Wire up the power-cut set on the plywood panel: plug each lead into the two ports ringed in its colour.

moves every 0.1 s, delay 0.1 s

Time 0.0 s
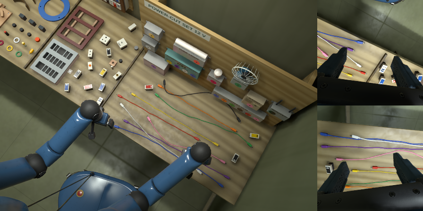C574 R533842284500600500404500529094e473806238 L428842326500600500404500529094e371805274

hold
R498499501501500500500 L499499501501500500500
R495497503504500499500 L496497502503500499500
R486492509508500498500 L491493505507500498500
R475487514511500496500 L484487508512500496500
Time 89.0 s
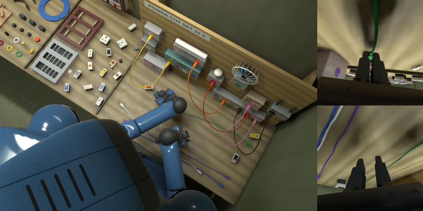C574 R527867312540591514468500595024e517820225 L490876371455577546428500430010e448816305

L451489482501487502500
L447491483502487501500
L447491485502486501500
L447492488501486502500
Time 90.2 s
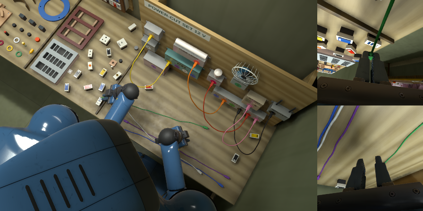C574 R527867312540591514468500595024e517820225 L421860363436577507489500401010e422820288

L457486507500489500500
L469490505500492501500
L481494504500496501500
L491497503
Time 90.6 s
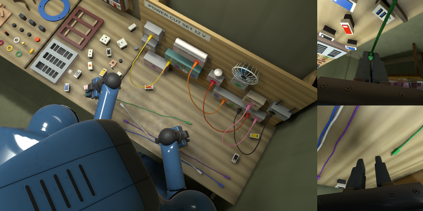C574 R527867312540591514468500595024e517820225 L404856365436577498503500400010e424820290

hold
hold
hold
hold
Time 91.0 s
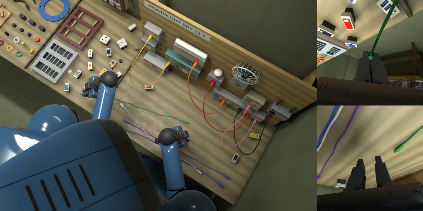C574 R527867312540591514468500595024e517820225 L403855366435576498504500400010e424820290

R500500503500503499500
R500501506500505499500
R500502511500509498500
R501503515500513497500
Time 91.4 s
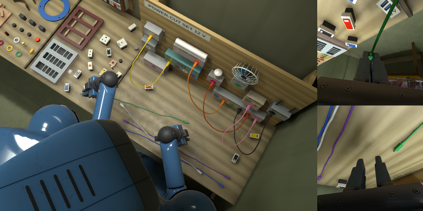C574 R527868315542590510476500597024e516820230 L403855366436576498503500400010e424820290

R501504519500516496500
R501504520500517496500
R501503520500517496500
R500503520500517496500
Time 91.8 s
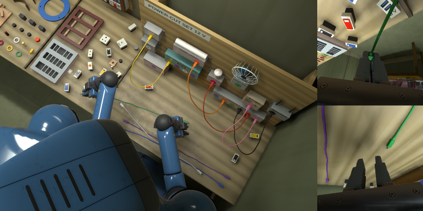C574 R528870323549587499500501600024e513819245 L403855366436576498503500400010e424820290

R500503520500518495500
R500503519500517495500
R500502518500516496500
R500502516500515497500
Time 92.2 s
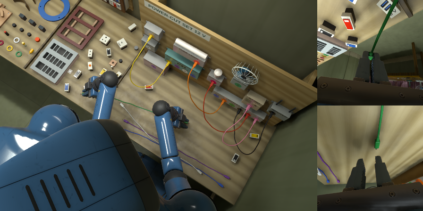C574 R528871332553583485527500596024e510815262 L403855366436576498503500400010e424820290

R500501512500511498500
R500500507500506499500
hold
hold
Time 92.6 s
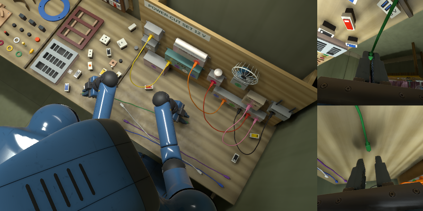C574 R528871336553582479537500593024e510813270 L403855366436576498503500400010e424820290

R500500500500500500500
hold
hold
R500505499500501500500
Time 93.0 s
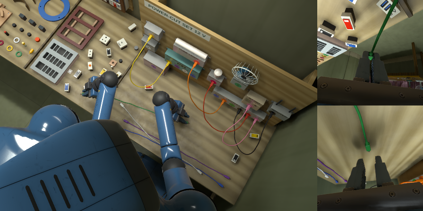C574 R528871336553582479537500593024e509812270 L403855366436576498503500400010e424820290

R500511499500502500500
R500517500500502500500
R500520500500502500500
R500517500
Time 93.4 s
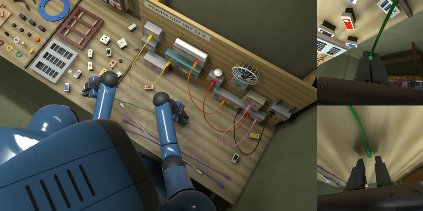C574 R528878335552582477540500592024e509811272 L403855366436576498503500400010e424820290

R500512500
R500506500
hold
hold
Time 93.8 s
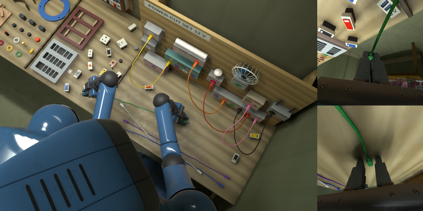C574 R528882335552582477540500591024e509811273 L403855366436576498503500400010e424820290

R500500499500500500476
hold
R500500500
hold
hold
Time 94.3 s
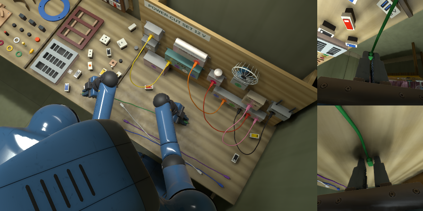C574 R528882335552582477540500591010e509811273 L403855366436576498503500400010e424820290

hold
R500498500
R500493500
R500488500 L503499499500501500500
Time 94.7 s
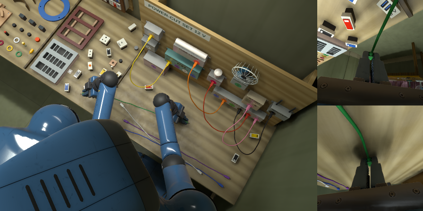C574 R528881335552582477540500591010e509811273 L403855366436576498503500400010e424820290

R501488499500497500500 L516498495500507500500
R502491498500495500500 L530496491500513500500
R504493496500494499500 L537495489500517499500
R506494495500493499500 L539495489500518498500
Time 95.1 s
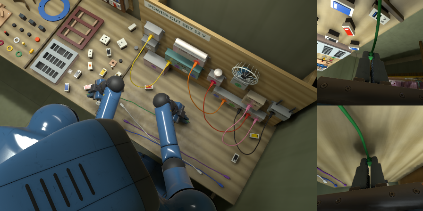C574 R529876335554582480535500594010e510813269 L414854363436577509486500401010e421820284

R508496494500493500500 L540494489500519498500
R510496493500493500500 L540493490500519498500
R510496492499493500500 L538492491500518498500
R511496491499494500500 L538490491501518497500
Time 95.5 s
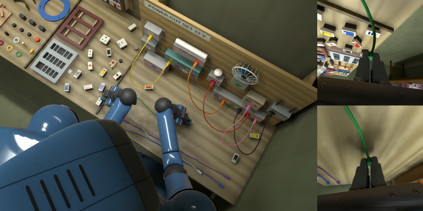C574 R533874332556582486524500597010e511816262 L431851358443578527459501409010e416819281

R512495491499494499500 L537489492501519497500
R513495490499494499500 L536488492501519497500
R513495489500494500500 L536486493501519497500
R513494489500493500500 L536484494501519497500
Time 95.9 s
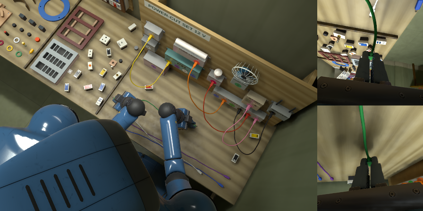C574 R538873328557582489516502599010e513817256 L445846355454579541438505422010e413819281

R514493489499493500500 L535483494501518496500
R514493488499494499500 L534481495502518496500
R514492488499494499500 L534480495502519497500
R514491489499493500500 L535478495502519497500
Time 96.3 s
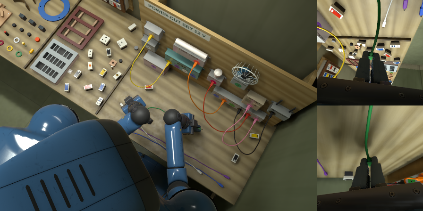C574 R544869322558581495505502600010e515819245 L463837352474580555417510446010e412819285

R514491489499493500500 L535476496502518497500
R514490490499493500500 L535475496502518497500
R514489491500492500500 L537474496503518498500
R514489491500491500500 L539473496503518498500
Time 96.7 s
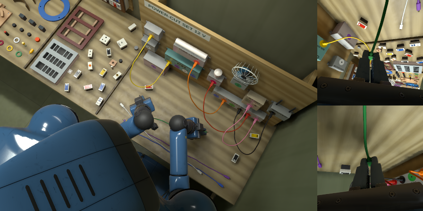C574 R550865318558582500495503600010e515820239 L476828350491579561406515468010e415820288

R514488493500491499500 L541471495503519499500
R515488495500490499500 L543470495503519499500
R515489497500489500500 L545471494503518500500
R514489500500488500500 L548472493503517501500
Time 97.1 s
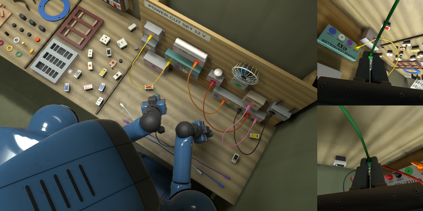C574 R556860315557581509480503598010e515820232 L495815348510576564402517496010e426820292

R513491504500488500500 L550474493503516502500
R513493507501488500500 L550477493502515503500
R513496509501487500500 L551481492502514504500
R513498512501486500500 L552485491502513504500
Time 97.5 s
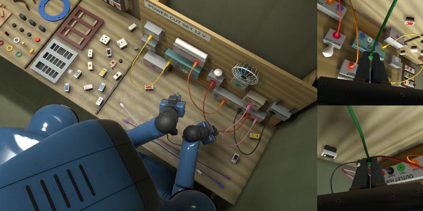C574 R562857317554582520462503592010e514820228 L517804344523574563403512520010e445818296

R513501515502486500500 L553489491501512504500
R512503518502486500500 L553493491500511504500
R512506520501485500500 L554497492500510504500
R512508522501484500500 L554500493500510504500
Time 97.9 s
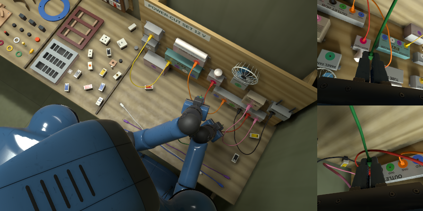C574 R568858324549581533443501582010e514820229 L540800340528575560407505537010e463811297

R513509524502483500500 L553504497500510503500
R513510523501483500500 L551506501500509502500
R511508520501483500500 L542506507500509502500
R509506517501484500500 L531505513500508501500
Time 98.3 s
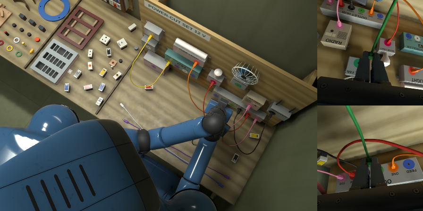C574 R574863335537581547422500562010e517820237 L565802339533576556414499551010e480801298

R508503514501490499500 L519503516
R506500512500496499500 L510501514
R503499507 L504500509
hold
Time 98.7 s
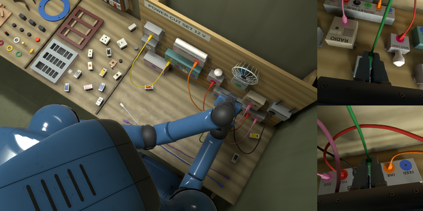C574 R577863340533580550416500555010e519820241 L571803345535576554416500554010e483798301

hold
hold
hold
hold
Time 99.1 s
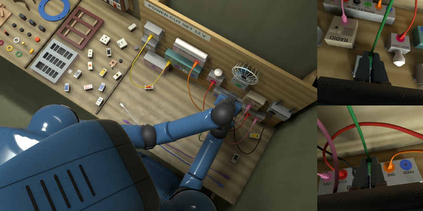C574 R577863340533580550416500555010e519820241 L571802345535576555416500554010e483798301

L499501500
hold
L499500499500501500500
hold
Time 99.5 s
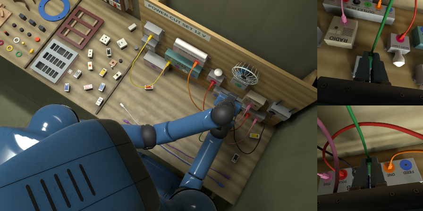C574 R577863340533580550416500555010e519820241 L571803345535576554416500554010e482798301

hold
R504500506499499501500 L503499507
R509500512 L507498513501499500500
R510500514499500501500 L508499514
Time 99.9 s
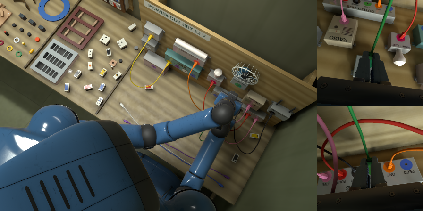C574 R579863343532581550416500554010e521819244 L572802347535576555416499554010e483797302

R508500512 L508500513500500499500
R506499510 L507500511
R506499509 L506498509
R506499510 L505498509
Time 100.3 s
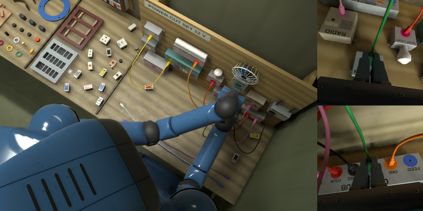C574 R582864347531581549416500554010e523819248 L575803352535576555416500554010e485796304

R506499510 L505499510
R508499512 L508500513
R510499516 L511500516
R512499518 L512500519
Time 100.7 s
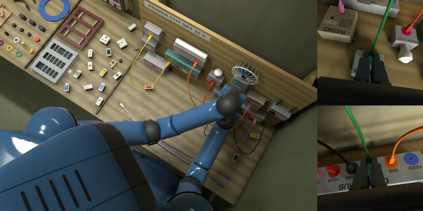C574 R583863349530583548416500554010e526817253 L576802354534577554416499554010e487793307

R514500520 L513500520
R513499518 L513500519
R512499516 L512500517
R506500507 L506500508
